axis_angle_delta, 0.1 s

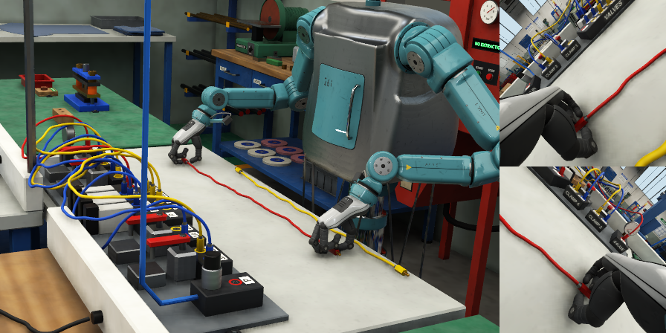R 341 -451 -5, -4 0 -100, 100 2 -4, 12, tips 17 27 107, 18 65 106, 6 43 74. L 305 293 -5, -4 0 -100, -100 2 4, 13, tips 17 -26 106, 18 -66 106, 6 -43 74. Base. Camera 1218 1559 633, -46 -84 -28, -88 46 6

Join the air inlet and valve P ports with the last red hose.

right position: 0.0 0.0 -0.3; rotation: -0.07 0.99 -0.09 0.5; gripper: 0.6; thumb: 0.0 0.5 0.0; index: 0.0 -0.3 0.2; middle: 0.0 0.0 0.0
left position: -0.1 0.0 -0.3; rotation: 0.15 0.98 0.13 0.6; gripper: 0.8; thumb: 0.0 -0.4 0.1; index: 0.0 0.3 0.2; middle: 0.0 0.0 0.0
